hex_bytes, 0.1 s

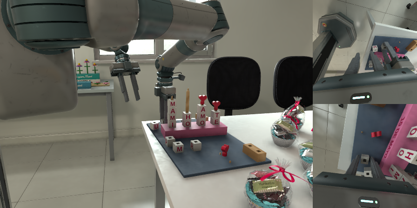R 37 337 965, 0 100 0, 33 0 -94, 41. L -108 231 972, 25 87 -43, 86 0 51, 41. Base. Camera 1151, 0 26 97, 100 0 0

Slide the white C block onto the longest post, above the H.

800800800800800800FFF800800800800800800AEA800800800
